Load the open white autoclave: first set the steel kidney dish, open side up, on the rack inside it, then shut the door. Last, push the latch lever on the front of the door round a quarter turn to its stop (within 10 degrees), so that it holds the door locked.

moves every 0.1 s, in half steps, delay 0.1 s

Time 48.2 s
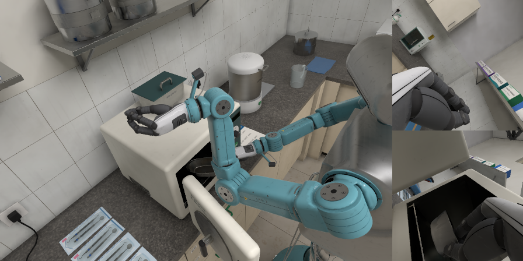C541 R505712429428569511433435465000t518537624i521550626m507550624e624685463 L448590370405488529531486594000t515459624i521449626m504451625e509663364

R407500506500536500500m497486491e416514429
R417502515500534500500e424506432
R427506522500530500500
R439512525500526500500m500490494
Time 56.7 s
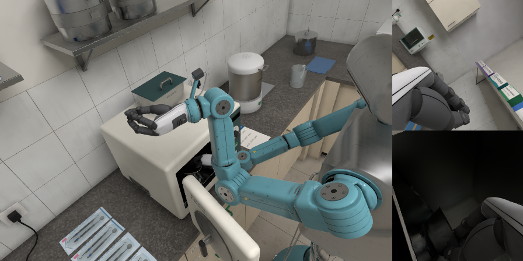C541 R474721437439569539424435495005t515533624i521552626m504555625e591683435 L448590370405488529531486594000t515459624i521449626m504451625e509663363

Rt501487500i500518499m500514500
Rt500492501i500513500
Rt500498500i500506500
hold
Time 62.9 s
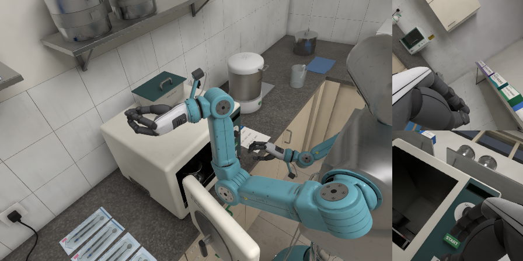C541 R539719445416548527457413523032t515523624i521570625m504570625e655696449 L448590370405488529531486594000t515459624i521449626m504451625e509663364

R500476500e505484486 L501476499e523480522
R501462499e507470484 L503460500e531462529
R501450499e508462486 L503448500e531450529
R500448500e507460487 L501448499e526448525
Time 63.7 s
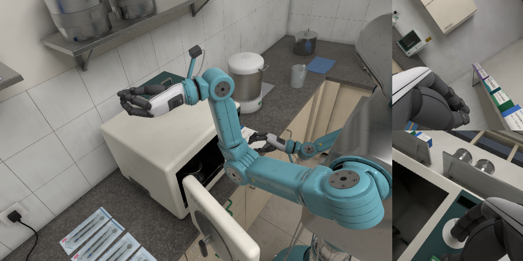C541 R539704445417548527457413523032t515523624i521570625m504570625e658684445 L448575370405488529531487594000t515459624i521449626m504451625e517648372

R500466500e500460492 L500464500e523460513
R500476500e497464492 L499476501e526470510
Le522488509
hold
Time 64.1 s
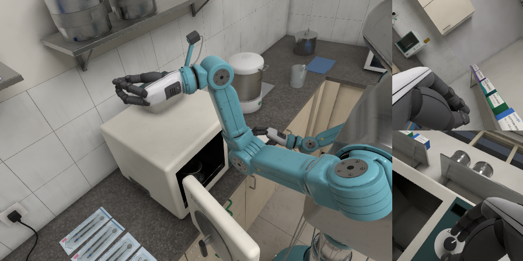C541 R539696445416548527457413523032t515523624i521570625m504570625e658676443 L448568370405488529531487594000t515459624i521449626m504451625e522640374

hold
hold
hold
hold
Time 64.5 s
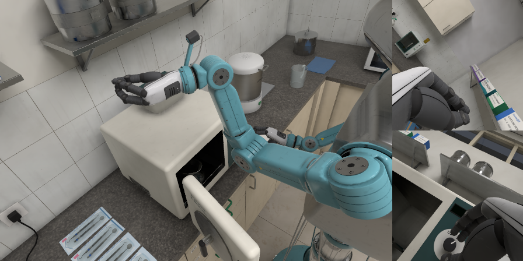C541 R539696445416548527457413523032t515523624i521570625m504570625e658675443 L448568370405488529531487594000t515459624i521449626m504451625e523640375

hold
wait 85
L487492505496496504500e481500485
L469486509490492510500e458500466
L449478513486488517500e437496447
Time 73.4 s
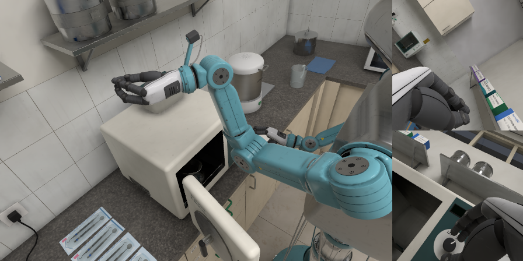C541 R539696445416548527457413523032t515523624i521570625m504570625e658675443 L447567371405487529530488595000t515459624i521449626m504451625e522640374

L438474516482486525500e428492433
L437472512480488528500e428488425
L438474508478490529500e435484423
L441476502477494530500e451486432
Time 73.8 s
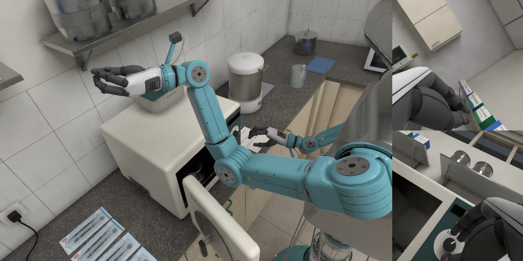C541 R539696445417548527457413523032t515523624i521570625m504570625e658675443 L435561373405476521521503598000t515459624i521449626m504451625e508638361

L441482499477496530500e469492449
L443488496475500529500e476498453
L446494493474502528500
L446504485473506526500
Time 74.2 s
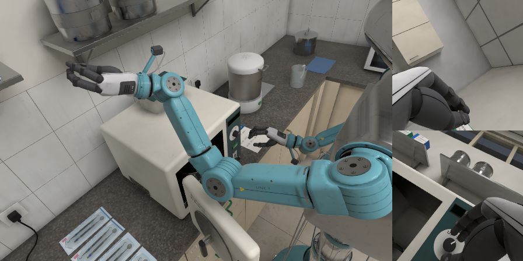C541 R539696445416548527457413523032t515523624i521570625m504570625e658675443 L423556373412459523514523596000t515459624i521449626m504451625e500636349

L447514478471508525500
L448528468470512521500
L455542460468514517500
L463560452468514514500
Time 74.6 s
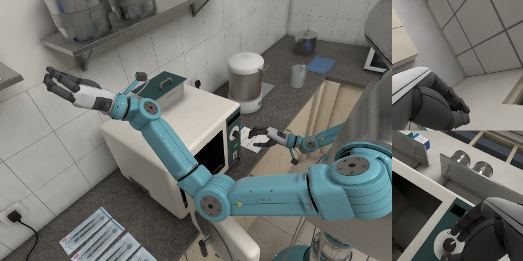C541 R539696445416548527457413523032t515523624i521570625m504570625e658675443 L412559369421451537513545588000t515459624i521449626m504451625e495636334

L476574447469516512500
L494586448469518512500
L513592454469518509500
L530594462471518511500e526502385
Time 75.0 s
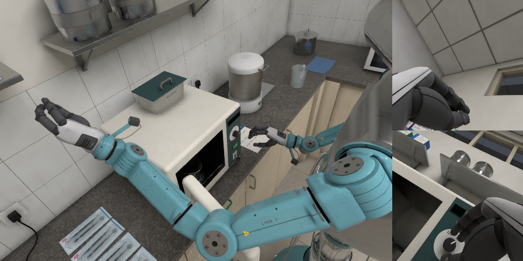C541 R539696445416548527457413523032t515523624i521570625m504570625e658675443 L408574360431454556517565574000t515459624i521449626m504451625e496640311

L540594472471518511500
L546592477471518511500
L552590483468518511500
L556586487468518511500
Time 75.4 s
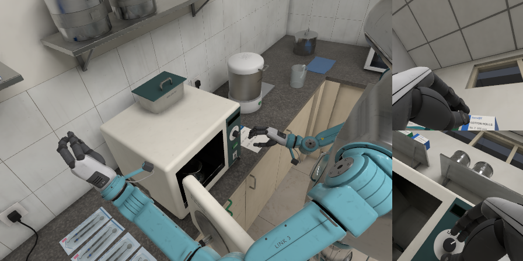C541 R539696445416548527457413523032t515523624i521570625m504570625e658675443 L416594354442464573520581555000t515459624i521449626m504451625e502640289

L558586488468518511500
L558584488469520509500
L558584488469520507500
L559582487469520507500
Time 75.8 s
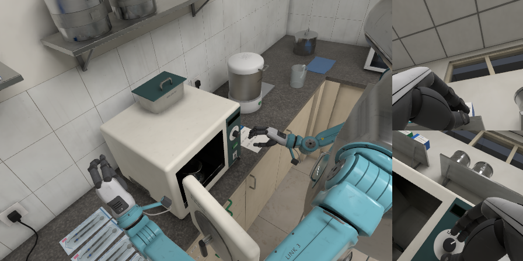C541 R539696445416548527457413523032t515523624i521570625m504570625e658675443 L428613351455480587520593532000t515459624i521449626m504451625e507634276

L560580485469522504500
L560580482469522501500
L563580482467522500500
L564578481469520498500
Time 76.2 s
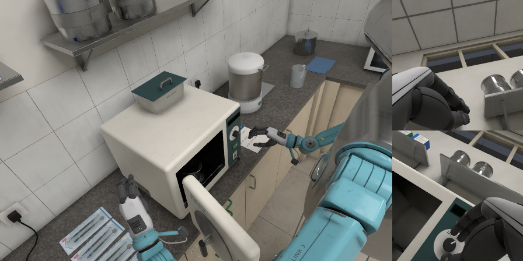C541 R539696445416548527457413523032t515523624i521570625m504570625e658675443 L441631349469500595521598507000t515459624i521449626m504451625e510626269

L564576478470520494500
L566576477470518491500
L566576477470518491500
L567574475469516490500
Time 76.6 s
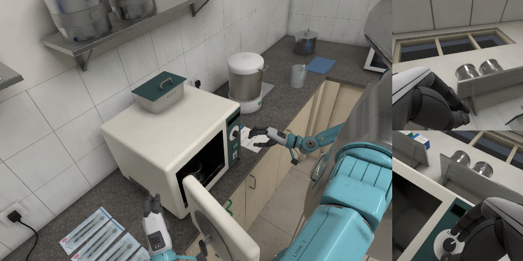C541 R539696445416548527457413523032t515523624i521570625m504570625e658675443 L455648344483523596524595482000t515459624i521449626m504451625e511617265

L567574475470512488500
L564568475471510487500
L559562478474508487500
L550552481477504489500
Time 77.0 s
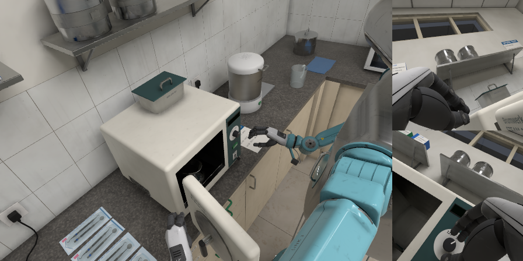C541 R539696445416548527457413523032t515523624i521570625m504570625e658675443 L469665339494544590529587460000t515459624i521449626m504451625e511609265

L542544487481502491500
L531530491487502493500
L520520494490502496500
L508510497
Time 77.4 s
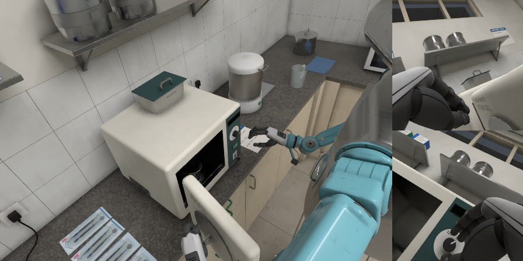C541 R539696445416548527457413523032t515523624i521570625m504570625e658675443 L479674336499556583534578448000t515459624i521449626m504451625e511606265

hold
hold
hold
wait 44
L507500504
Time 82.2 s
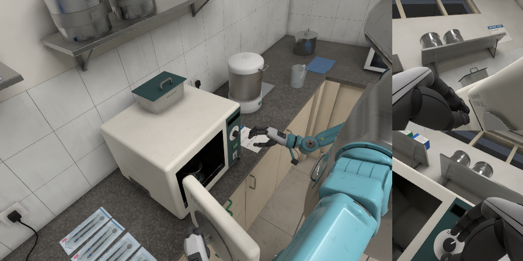C541 R539696445416548527457413523032t515523624i521570625m504570625e658675443 L480676335500558582534577446000t515459624i521449626m504451625e511605266

L514500508
L526500513501502501500
L536500520500504503500
L548502528500506506500
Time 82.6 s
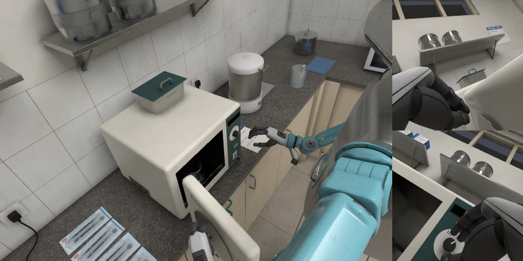C541 R539696445416548527457413523032t515523624i521570625m504570625e658675443 L484676337500557582533577446000t515459624i521449626m504451625e511605266

L555502535499510507500
L561500543500516511500
L561498552499520516500
L554498556501518517500t501497499i500502499
